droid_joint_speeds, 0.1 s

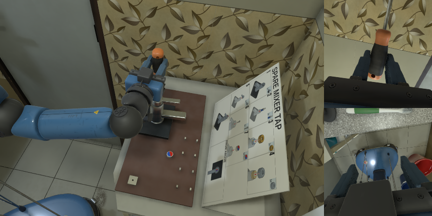R joints -20 9 105 0 -113 20, 453 -82 141, 0 0 -100, 0 -100 0, 94. L joints 1 6 100 -84 -81 74, 501 444 309, 15 99 -6, -99 15 0, 33. Torso joints 803. Base. Camera 583 -70 786, -7 60 -80, 99 16 3

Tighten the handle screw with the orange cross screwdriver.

[0.00, 0.00, 0.01, 0.00, 0.00, 0.00, 0.00, 0.14, -0.44, 0.52, 0.36, 0.83, -0.24, 0.68, 0.000, 0.000, 0.000, 0.00]
